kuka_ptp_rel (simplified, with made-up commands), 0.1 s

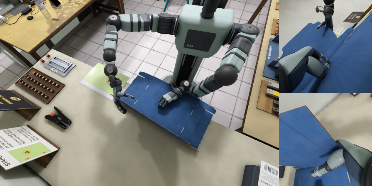R joints 113 70 60 97 25 -17 23, 577 -265 945, 25 94 -22, 70 -34 -63, 81, tips 13 -11 103, 18 89 104, 4 90 105, -13 88 102. L joints 95 -12 19 103 -73 72 -94, 471 -119 809, 60 -41 -69, -56 39 -72, 0, tips 18 -36 68, 14 -40 104, 5 -36 63, -9 -34 56. Torso joints 640. Base. Camera 821 -71 1606, -44 -21 -87, -33 94 -6

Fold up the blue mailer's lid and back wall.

R: PTP_REL {A1 -0.63, A2 -0.33, A3 -0.46, A4 -2.17, A5 -0.21, A6 -1.47, A7 0.19}
R: SET_ring({ring_x 0.6, ring_y 1.2, ring_z 0.3})
L: PTP_REL {A1 0.01, A2 -0.03, A3 0.03, A4 0.02, A5 0.01, A6 0.05, A7 -0.03}
L: SET_thumb({thumb_x 0.1, thumb_y -1.1, thumb_z 0.0})
